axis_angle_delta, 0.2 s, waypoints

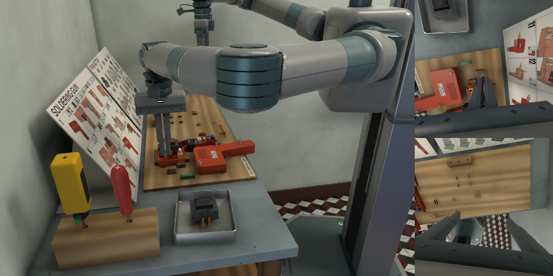R 556 -206 219, 0 0 -100, 0 -100 0, 128. L 599 296 78, 1 0 -100, 96 27 1, 5. Base. Camera 367 1041 475, 13 -89 -43, -99 -13 -3

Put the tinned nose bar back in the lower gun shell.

right position: 0.0 0.1 0.0
left position: -0.2 -0.7 -1.4; rotation: -0.23 0.33 0.91 0.9; gripper: 0.0
base: 0.1 0.0 0.0
